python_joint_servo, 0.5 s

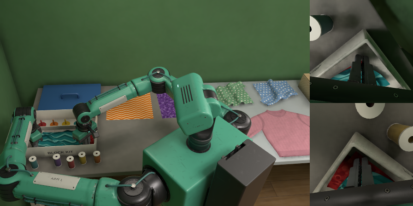R joints 93 -4 -104 74 97 -76 64, 574 148 24, 0 0 -100, -23 97 0, 3. L joints 88 43 -95 74 90 -83 -52, 708 344 28, 1 0 -100, 99 13 1, 3. Torso joints 538. Base. Camera -326 565 1136, 55 -52 -66, -65 -76 5
right.servo_j([1.631, -0.073, -1.823, 1.290, 1.695, -1.334, 1.112])
right.gripper.move(0.003)
left.servo_j([1.530, 0.758, -1.657, 1.287, 1.565, -1.442, -0.910])
left.gripper.move(0.003)
torso.move(0.538)
base.move(0.000, 0.000, 0.000)

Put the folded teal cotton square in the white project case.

right.servo_j([1.633, -0.073, -1.821, 1.290, 1.698, -1.339, 1.111])
right.gripper.move(0.015)
left.servo_j([1.530, 0.757, -1.654, 1.282, 1.570, -1.447, -0.916])
left.gripper.move(0.014)
